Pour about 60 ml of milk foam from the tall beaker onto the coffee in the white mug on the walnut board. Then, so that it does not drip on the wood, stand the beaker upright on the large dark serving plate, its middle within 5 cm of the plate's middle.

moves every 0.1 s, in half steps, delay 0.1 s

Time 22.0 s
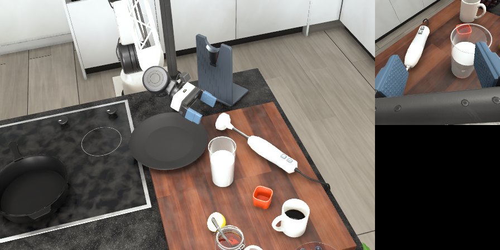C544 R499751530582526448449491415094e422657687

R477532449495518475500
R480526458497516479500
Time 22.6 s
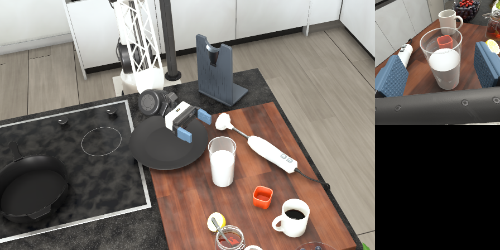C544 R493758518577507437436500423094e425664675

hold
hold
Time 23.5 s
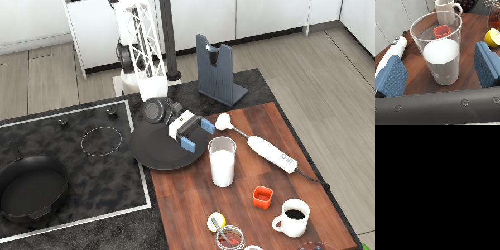C544 R496769515576514436436500423094e427667667

R535564473507500508500
R539550468
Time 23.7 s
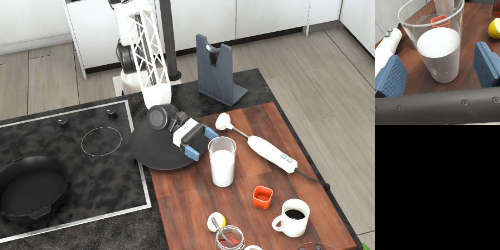C544 R499777513575518437436500423094e429669661

R540532465501500502500
R538516469
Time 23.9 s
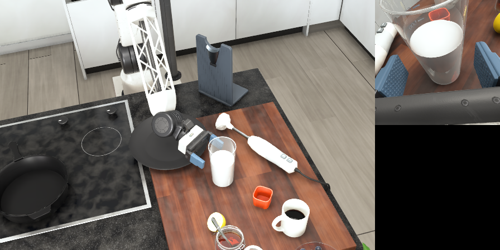C544 R503783510575520437436500423094e432671655

R533506474
R523502480
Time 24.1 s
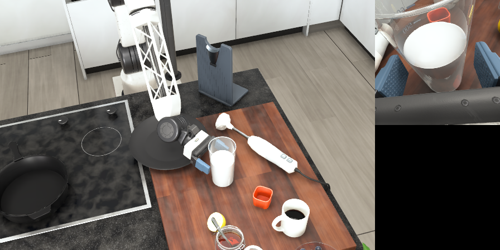C544 R507785506575521437436500423094e434673651

R515500487
R508500493
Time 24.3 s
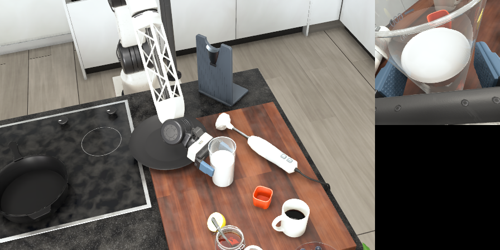C544 R510785504575521437436500423094e435674649

hold
R500500500
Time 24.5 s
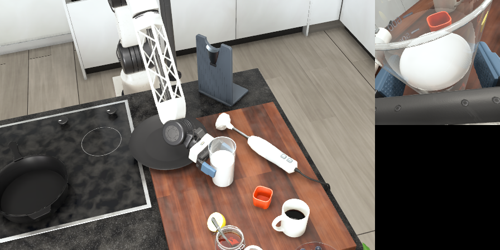C544 R511785503575521437436500423094e436674648

R500498500500500500470
hold
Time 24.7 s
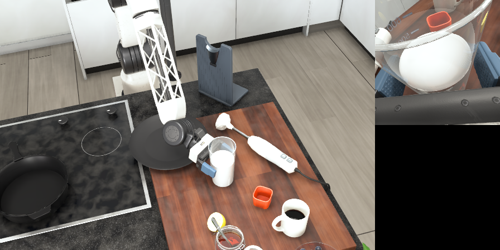C544 R511785503575521437436500423094e436674648

R500500500
hold
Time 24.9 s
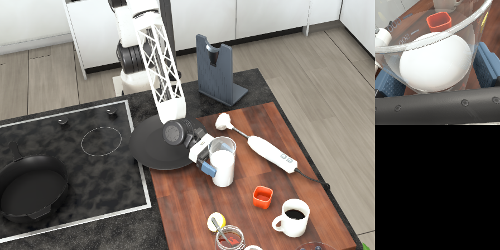C544 R511785503575521437436500423084e436674648

hold
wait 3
R502494499
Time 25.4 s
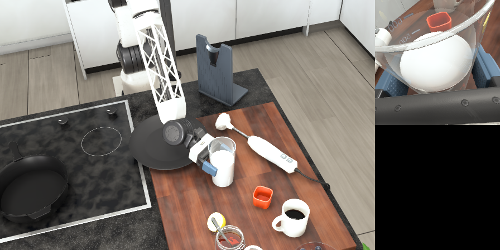C544 R511785503575521437436500423083e436674648

R502486499
R504470500
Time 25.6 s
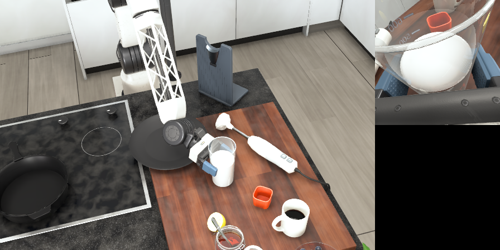C544 R511784503575521437436500423083e436674649

R506458499
R512440497
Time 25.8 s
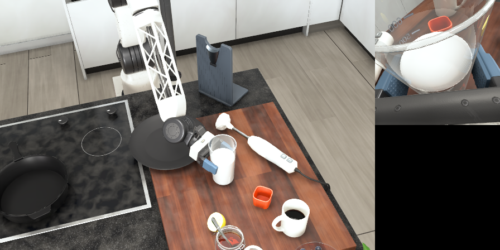C544 R512781503575521437436500423083e436673650

R520430495500498500500
R535426493
